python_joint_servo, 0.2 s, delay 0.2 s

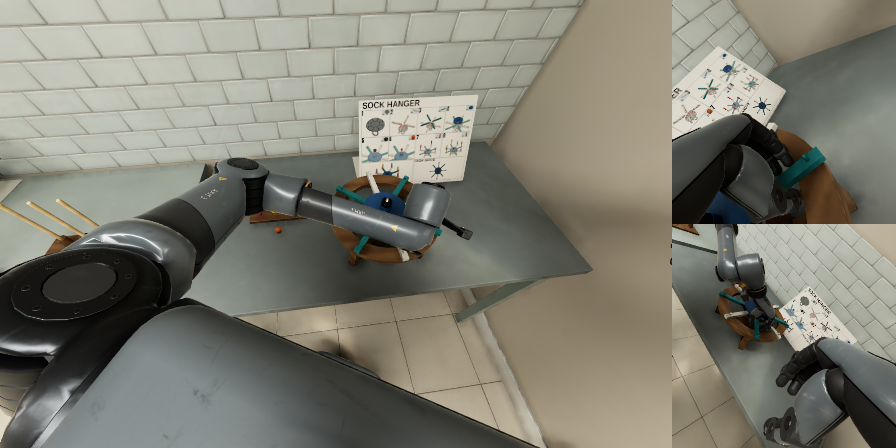R joints 57 129 -56 116 149 -61 -56, 421 -419 1152, 1 0 -100, 62 79 0, 38, tips 17 20 124, 26 74 124, 6 74 124, -13 40 67. L joints 62 31 -80 104 26 -74 83, 550 -78 927, 4 -1 -100, -98 20 -4, 26, tips 17 -26 124, 25 -68 125, 6 -68 125, -13 -40 66. Torso joints 700. Base. Camera 118 25 1445, 55 20 -81, 35 -94 0
right.servo_j([0.987, 2.258, -0.982, 2.024, 2.598, -1.056, -0.969])
right.gripper.move(0.038)
right.move_thumb(0.017, 0.020, 0.124)
right.move_index(0.026, 0.074, 0.124)
right.move_middle(0.006, 0.074, 0.124)
right.move_ring(-0.013, 0.040, 0.067)
left.servo_j([1.078, 0.534, -1.393, 1.811, 0.450, -1.284, 1.445])
left.gripper.move(0.026)
left.move_thumb(0.017, -0.026, 0.124)
left.move_index(0.025, -0.068, 0.125)
left.move_middle(0.006, -0.068, 0.125)
left.move_ring(-0.013, -0.040, 0.066)
torso.move(0.700)
base.move(0.000, 0.000, 0.000)

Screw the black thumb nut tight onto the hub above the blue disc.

right.move_thumb(0.017, 0.019, 0.124)
right.move_middle(0.006, 0.075, 0.124)
left.servo_j([1.071, 0.558, -1.398, 1.841, 0.447, -1.256, 1.412])
left.gripper.move(0.027)
left.move_thumb(0.017, -0.026, 0.123)
left.move_ring(-0.013, -0.040, 0.067)
